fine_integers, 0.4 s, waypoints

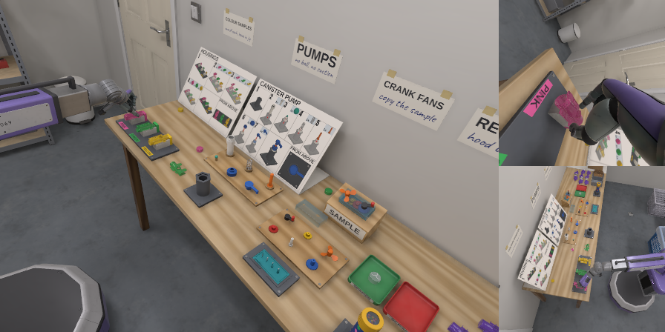R 753 40 64, 52 -22 -82, 44 90 4, 15, tips 15 23 122, 15 72 123, 7 35 82, -8 31 77, -18 32 69. Base. Camera -7 -951 745, 69 35 -63, 52 -85 10
75318,4018,6369,5892,24752,-1239,1536,1548,2317,12223,1530,7221,12313,657,3485,8157,-844,3120,7726,-1789,3209,6901,0,0,0

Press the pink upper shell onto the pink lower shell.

73105,4833,6422,5233,26270,-931,1606,1557,2300,12226,1559,7308,12351,658,3617,8546,-843,3100,7801,-1780,3240,7051,11,-6,0
